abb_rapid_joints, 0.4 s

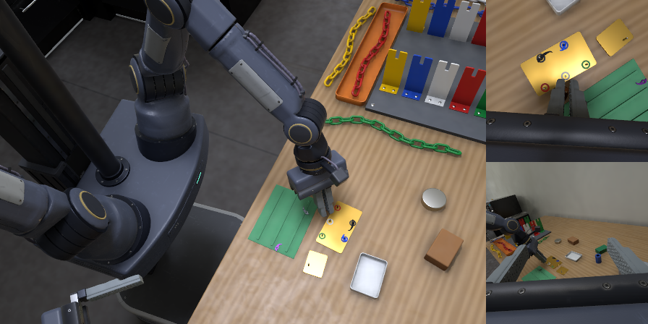R joints 38 -12 -20 119 70 87 63, 344 -338 1185, 78 62 -7, 61 -78 -13, 110. L joints -44 42 -33 99 25 32 131, 513 19 930, 26 -27 -93, -73 -69 0, 6. Torso joints 502. Camera 582 -382 1752, -28 47 -83, 94 33 -13
T_ROB_R: MoveAbsJ [38.3,-11.7,-20.3,119.3,69.7,87.1,63.2], vmax, fine, tool0;
T_ROB_R: g_MoveTo 110.0;
T_ROB_L: MoveAbsJ [-43.5,42.4,-33.1,99.5,25.3,32.0,130.8], vmax, fine, tool0;
T_ROB_L: g_MoveTo 6.4;
Set_torso [502.1];

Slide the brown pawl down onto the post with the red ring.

T_ROB_L: MoveAbsJ [-38.1,44.0,-32.1,95.5,25.7,33.7,127.3], vmax, fine, tool0;
T_ROB_L: g_MoveTo 7.4;
